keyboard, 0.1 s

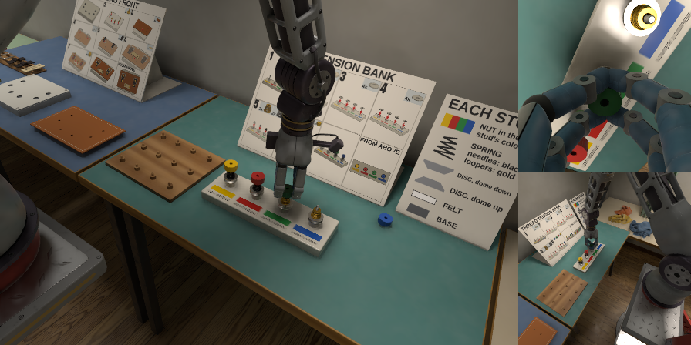R 87 491 568, -1 100 -1, -7 -1 -100, 0, tips 20 0 144, 18 7 145, -18 7 146, -18 -4 146. Base. Camera 575, 4 62 79, 100 -6 0

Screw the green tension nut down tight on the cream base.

> e12 thumb 0 -8 3 index 0 9 4 middle 0 10 5 ring 0 -11 5
